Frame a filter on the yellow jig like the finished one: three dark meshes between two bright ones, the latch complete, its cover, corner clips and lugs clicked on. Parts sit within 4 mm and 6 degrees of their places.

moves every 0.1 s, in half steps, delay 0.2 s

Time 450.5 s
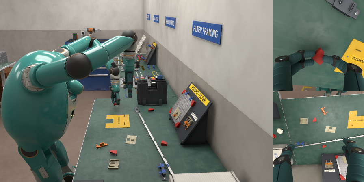C517 R490587536500600499494501600126t500425646i512574647m488574647e446547479 L464657676506599488546486412017t500518629i512484630m488483630e415552718

L517502514501412498500
L519500515502412501500
L520500513502412501500e515498492
L520500513500412500500e515498492
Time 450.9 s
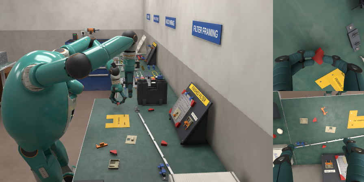C517 R490587536499600499494501600126t500425646i512574647m488574647e446547479 L468657679512599494589486457017t500518629i512484630m488483630e414553719

L519500515500414500500e515500492
L519500515500414500500e519502490
L522498514501412498500e523502487
L520500513502412501500e522504489
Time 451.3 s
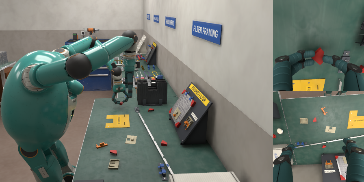C517 R490587536499600499494501600126t500425646i512574647m488574647e447547479 L472657683513599503597487519017t500518629i512484630m488483630e418553717

L522500514502412501500e526508487
L521500516501412498500e524504486
L519502515500412500500e524504486
L519500515500414500500e524506486
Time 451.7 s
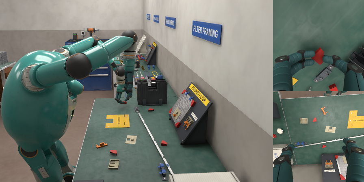C517 R490587536500600499494501600126t500425646i512574647m488574647e446547479 L477657686509599510566487574017t500518629i512484630m488483630e423554714

L517500511502420501500
L512502507503428499500
L508504507501446498500
L507508508500464500500
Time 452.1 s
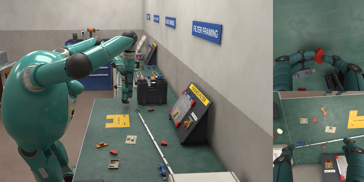C517 R490587536499600499494501600126t500425646i512574647m488574647e447547479 L481657689501599514510486599017t500518629i512484630m488483630e428555711

L508518507500480500500
L508528507
L504530502
L500526500
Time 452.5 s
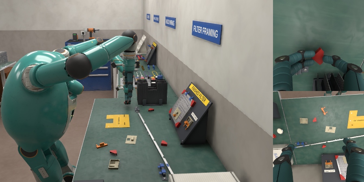C517 R490587536499600499494501600126t500425646i512574647m488574647e447547479 L482660690498599513486486598017t500518629i512484630m488483630e430557710

L500516500
Lt500496498i500503499m500504499
Lt500499500i500501500m500501500
Lt500501500i500499500m500499500
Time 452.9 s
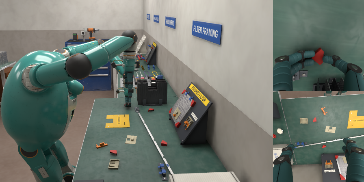C517 R490587536500600499494501600126t500425646i512574647m488574647e447547479 L482664690498599514487486598017t500518629i512484630m488483630e432560709

Lt500503500i500498500m500498500
Li500497500m500497500
Lm500498500
Lt500501500
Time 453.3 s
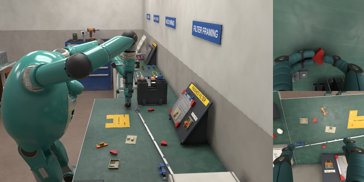C517 R490587536499600499494501600126t500425646i512574647m488574647e447547479 L482664690498599514487486598020t500520629i512483630m488482631e432560709

Li500499500
L500498500i500499500
L500492500
L500482500
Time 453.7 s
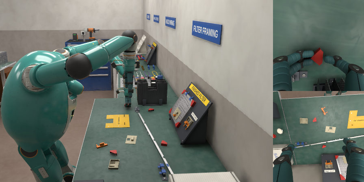C517 R490587536499600499494501600126t500425646i512574647m488574647e447547479 L482664690498599514487486598023t500521629i512481630m488480631e432560709

L500468500
L500460500
L502464501e490478501
L500476500e496484498
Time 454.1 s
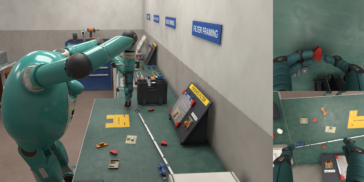C517 R490587536499600499494501600126t500425646i512574647m488574647e447547479 L482659690498599514487486598024t500521629i512480631m488480631e430558710

L500488500
hold
hold
hold
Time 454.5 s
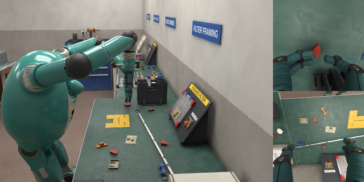C517 R490587536499600499494501600126t500425646i512574647m488574647e446547479 L482655690498599514487486598024t500521629i512480631m488480631e429555710

Lt500500501m500499500
Lt500506507i500494506m500493506
Lt500520515i500477515m500477515
Lt500541517i500458517m500459517
Lt500545510i500454510m500454510
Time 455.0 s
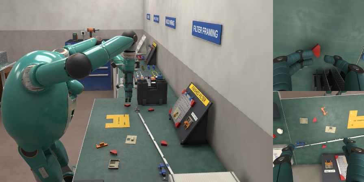C517 R490587536499600499494501600126t500425646i512574647m488574647e446547479 L482655690498599514487486598026t500522631i512479632m488479632e429555710

Lt500531503m500468502
Lt500518498i500484498m500484498
Lt500507498
Lm500498499
